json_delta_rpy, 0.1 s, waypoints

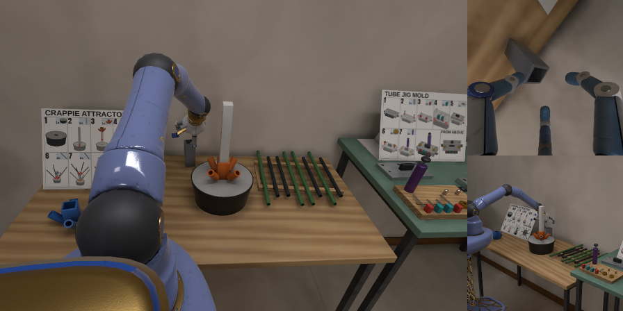R 786 -133 163, 64 9 -77, 76 9 64, 70, tips 0 -43 147, 37 21 146, -38 22 146. Base. Camera -218 -76 704, 82 -21 -53, -19 -98 8

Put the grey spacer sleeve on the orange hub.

{"arm": {"position": {"x": 0.8, "y": -0.7, "z": -27.3}, "grip": 0.50, "thumb": {"thumb_x": 0.0, "thumb_y": 0.3, "thumb_z": 0.2}, "index": {"index_x": 0.6, "index_y": -0.2, "index_z": 0.9}, "middle": {"middle_x": -0.6, "middle_y": -0.8, "middle_z": 0.9}}, "base": {"forward": 0.0, "left": -0.3, "turn_left": 0.0}}
